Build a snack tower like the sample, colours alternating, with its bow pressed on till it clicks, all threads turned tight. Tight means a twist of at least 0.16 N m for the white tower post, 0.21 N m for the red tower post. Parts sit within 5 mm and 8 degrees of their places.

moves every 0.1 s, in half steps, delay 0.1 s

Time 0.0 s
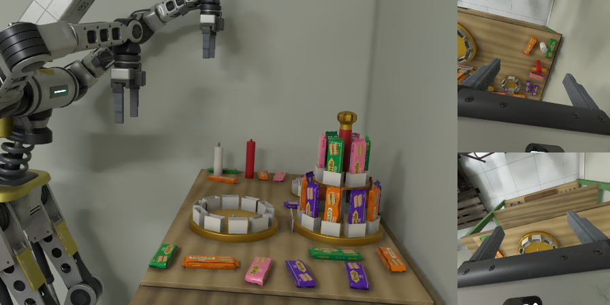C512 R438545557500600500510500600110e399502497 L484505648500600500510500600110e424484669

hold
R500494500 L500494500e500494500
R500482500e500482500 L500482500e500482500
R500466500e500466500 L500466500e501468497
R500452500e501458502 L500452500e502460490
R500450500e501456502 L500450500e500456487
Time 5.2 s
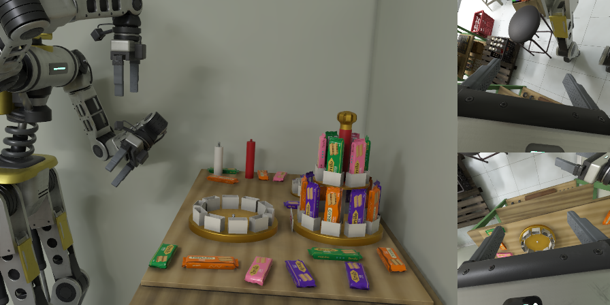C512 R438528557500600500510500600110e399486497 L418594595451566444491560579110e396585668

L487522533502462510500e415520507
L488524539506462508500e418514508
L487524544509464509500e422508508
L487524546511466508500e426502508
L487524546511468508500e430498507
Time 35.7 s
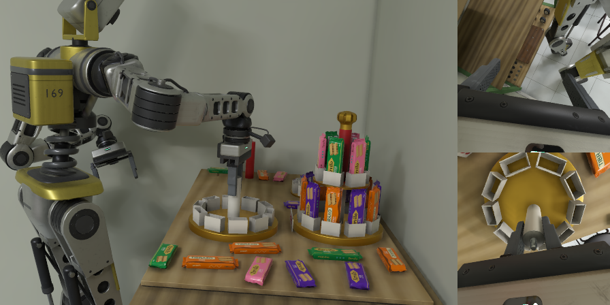C512 R508585540500600500459500409029e468527480 L414609635537578450407532481110e338585620

R500502500500612500500
R500502500500614500500e498508501
R501502502500614500500
R501502502500606500500e497510499
R500502500500566500500
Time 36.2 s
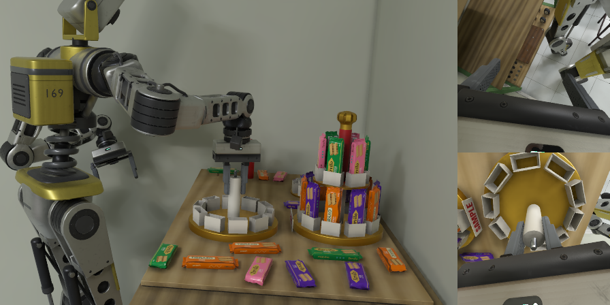C512 R508585540500600500400500492029e468528480 L414609635537578450407532481110e338585620

hold
hold
R501502502500500500500
hold
hold
R500502500500498500510
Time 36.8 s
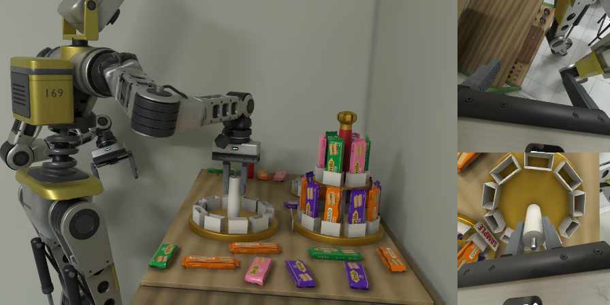C512 R508585540500600500402500521029e468530480 L414610635537578450407532481110e338585620

R500502500500498500507
R500502500500492500500
R500500500500452500500
R500500500500408500500e502492499
R500500500500388500500
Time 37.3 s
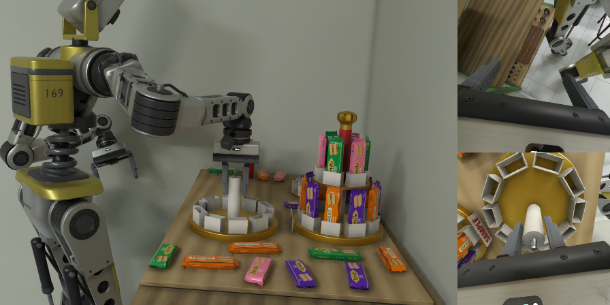C512 R508586540500600500400500496036e468529480 L414610635537578450407532481110e338585620

R500500500500384500500e500498500
R500500500500384500500
R500500500500384500500
R500500500500384500500e503494501
R500500500500384500500
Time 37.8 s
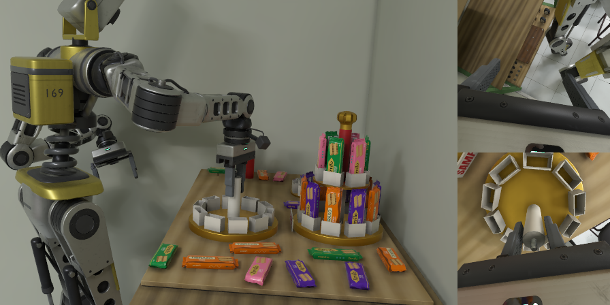C512 R508586540500600500458500409036e468527480 L414610635537578450407532481110e338585620

R502500499500384500500e499498498
R500500500500384500500
R500500500500384500500e499496498
R500500500500384500500
R501500502500384500500e503496501
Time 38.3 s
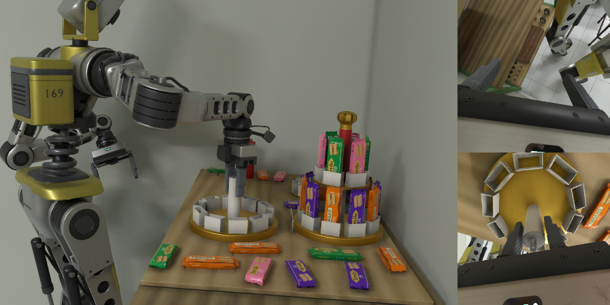C512 R508586540500600500562500421036e469525480 L414610635537578450407532481110e338585620

R500500500500384500500
R500500500500384500500e499494498
R500500500500384500500
R500500500500384500500e500498500
R500500500500384500500
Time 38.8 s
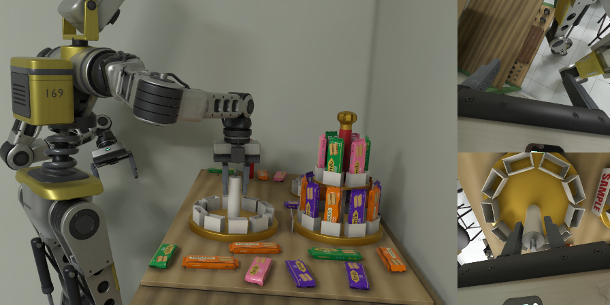C512 R508586540500600500598500519036e469524480 L414610635537578450407532481110e338585620

R500500500500384500500e500498500
R500500500500384500500
R500500500498386501500e503498501
R500500500498386501500
R500500500500384500500
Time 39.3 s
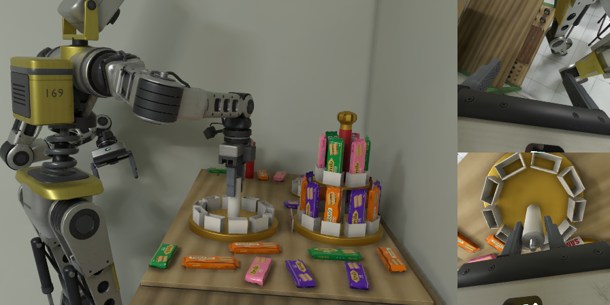C512 R508586540500600500528500596036e469523480 L414609635537578450407532481110e338585620

R499500498500384500500e496498497
R500500500500384500500
R500500500500392500500e501502502
R500500500500432500500
R500500500500476500500
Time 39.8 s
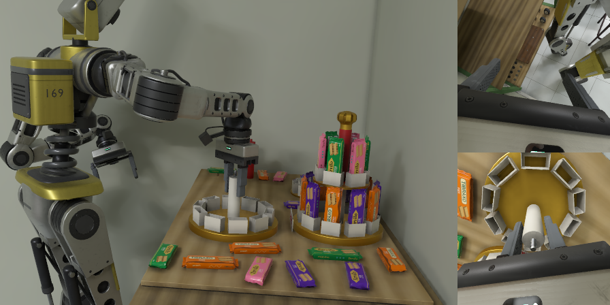C512 R508586540500600500432500574036e469522480 L414609635537578450407532481110e338585620

hold
hold
R500500500500502500490
hold
R500500500500500500500
hold
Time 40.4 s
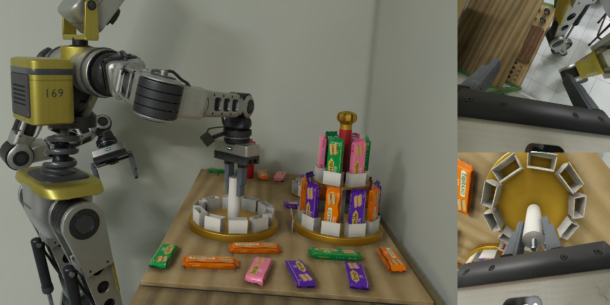C512 R508586540500600500430500571029e469522480 L414610635537578450407532481110e338585620

R500500500500526500500
R500500500500572500496
R500500500500604500500e501504502
R500500500500614500500
R500500500500616500500e501504502
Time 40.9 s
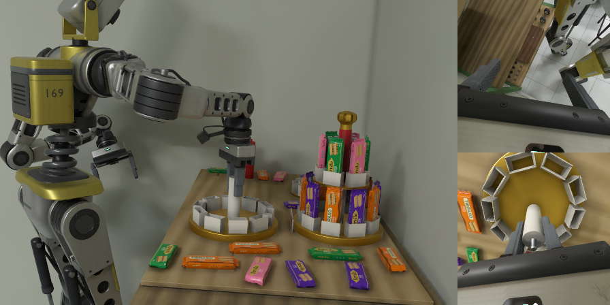C512 R508586540500600500469500595029e469522480 L414610635537578450407532481110e338585620

R500500500500616500500
R500500500500616500500e497508499
R500500500500616500500
R501500502500618500500
R501500502500616500500e500506500
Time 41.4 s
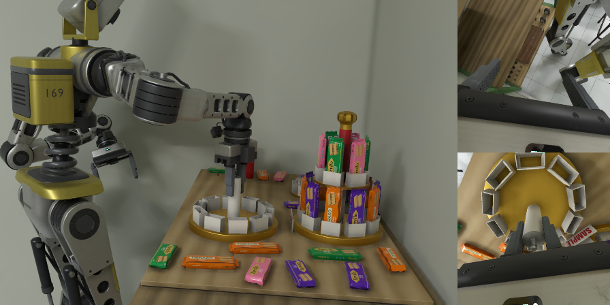C512 R508586539500600500570500571029e469523480 L414609635537578450407532481110e338585620

R501500502500616500500
R501500502500616500500e500506500
R501500502500616500500
R501500502500616500500e501508502
R501500502500616500500
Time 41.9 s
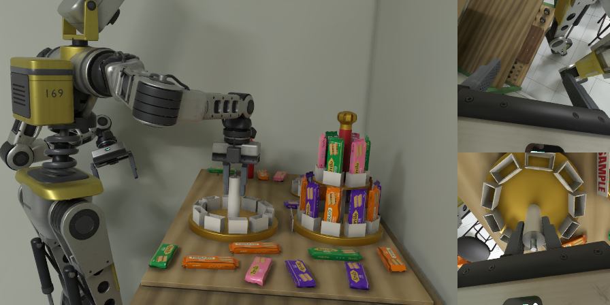C512 R508586539500600500595500470029e469524480 L414610635537578450407532481110e338585620

R501500502500616500500e501506502
R501500502500616500500
R501500502500616500500e497510499
R501500502500616500500
R501500502500616500500
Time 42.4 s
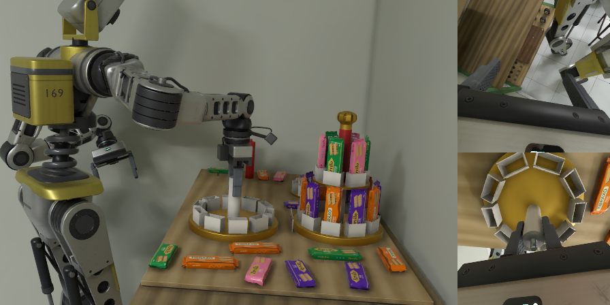C512 R508586540500600500517500401029e468526480 L414610635537578450407532481110e338585620

R501500502500616500500e501506502
R503500501500616500500
R502500499500616500500e498508501
R500500500500616500500
R500500500500616500500e498508501
